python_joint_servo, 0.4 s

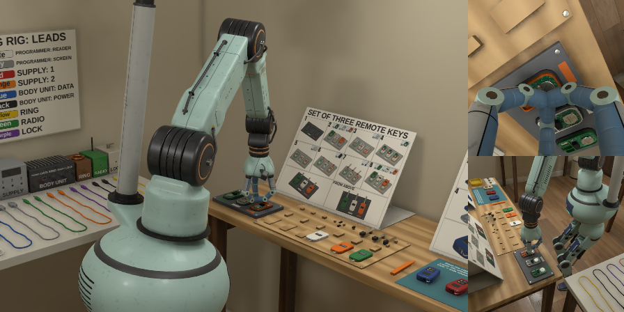R joints -44 44 96 -9 35 -83, 358 377 29, 0 0 -100, -70 71 0, 0, tips 0 -4 132, 6 4 132, -5 4 132. Torso joints 286. Base. Camera -509 -1327 770, 40 87 -30, 91 -41 2
arm.servo_j([-0.776, 0.768, 1.684, -0.155, 0.603, -1.452])
arm.gripper.move(0.000)
arm.move_thumb(0.000, -0.004, 0.132)
arm.move_index(0.006, 0.004, 0.132)
arm.move_middle(-0.005, 0.004, 0.132)
torso.move(0.286)
base.move(0.000, 0.000, 0.000)

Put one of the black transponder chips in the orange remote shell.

arm.servo_j([-0.796, 0.773, 1.592, -0.141, 0.689, -0.992])
arm.gripper.move(0.014)
arm.move_thumb(0.000, 0.011, 0.120)
arm.move_index(-0.014, -0.008, 0.113)
arm.move_middle(0.016, -0.009, 0.112)
